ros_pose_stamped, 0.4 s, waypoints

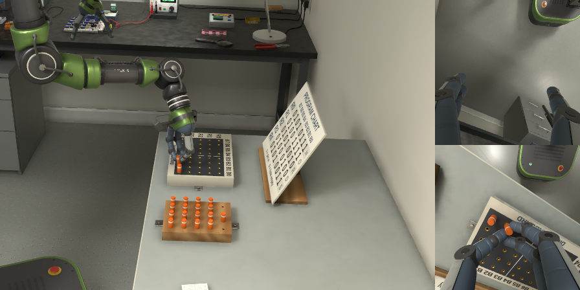R 467 -298 64, 0 0 -100, -21 98 0, 0, tips 0 -8 143, 12 12 146, -12 -1 142. L 442 594 138, 0 0 -100, -100 0 0, 126, tips 0 75 145, 12 -74 147, -12 -74 147. Base. Camera -85 -1659 895, 39 79 -47, 91 -41 5
right_pose: {position: {x: 0.4671, y: -0.2980, z: 0.0643}, orientation: {x: 0.104, y: -0.995, z: 0.000, w: 0.001}}
right_gripper: {position: 0.0000}
right_thumb: {thumb_x: 0.0000, thumb_y: -0.0075, thumb_z: 0.1426}
right_index: {index_x: 0.0115, index_y: 0.0115, index_z: 0.1462}
right_middle: {middle_x: -0.0115, middle_y: -0.0011, middle_z: 0.1415}
left_pose: {position: {x: 0.4420, y: 0.5938, z: 0.1380}, orientation: {x: 0.707, y: -0.707, z: 0.000, w: 0.001}}
left_gripper: {position: 0.1261}
left_thumb: {thumb_x: 0.0000, thumb_y: 0.0752, thumb_z: 0.1454}
left_index: {index_x: 0.0115, index_y: -0.0741, index_z: 0.1465}
left_middle: {middle_x: -0.0115, middle_y: -0.0741, middle_z: 0.1465}
base: {forward: 0.0000, left: 0.0000, turn_left: 0.000}

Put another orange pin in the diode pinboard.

right_pose: {position: {x: 0.4687, y: -0.3023, z: 0.0449}, orientation: {x: 0.095, y: -0.995, z: 0.000, w: -0.001}}
right_thumb: {thumb_x: 0.0000, thumb_y: 0.0052, thumb_z: 0.1368}
right_index: {index_x: 0.0115, index_y: -0.0087, index_z: 0.1369}
right_middle: {middle_x: -0.0115, middle_y: -0.0063, middle_z: 0.1385}
left_pose: {position: {x: 0.4426, y: 0.5936, z: 0.1378}, orientation: {x: 0.707, y: -0.707, z: 0.000, w: 0.001}}
base: {forward: -0.0001, left: -0.0002, turn_left: 0.000}
